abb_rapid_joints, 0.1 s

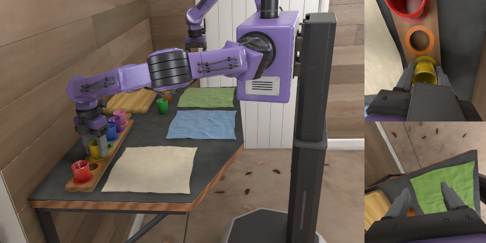R joints 165 19 -2 120 -11 -54 -69, 427 -303 142, 0 0 -100, -100 -8 0, 70. L joints 111 64 53 86 75 87 -104, 529 429 42, 0 0 -100, 99 -11 0, 48. Torso joints 749. Base. Camera -89 1148 540, 36 -83 -42, -93 -36 -8
T_ROB_R: MoveAbsJ [165.2,19.1,-1.5,120.2,-10.9,-54.3,-68.6], vmax, fine, tool0;
T_ROB_R: g_MoveTo 69.6;
T_ROB_L: MoveAbsJ [111.1,64.5,53.4,86.2,74.9,87.3,-104.3], vmax, fine, tool0;
T_ROB_L: g_MoveTo 47.8;
Set_torso [749.2];
Set_base [0.0,0.0,0.0];

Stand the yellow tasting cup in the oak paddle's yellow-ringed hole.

T_ROB_L: MoveAbsJ [111.0,64.4,53.4,86.1,75.0,87.3,-104.3], vmax, fine, tool0;
T_ROB_L: g_MoveTo 67.8;
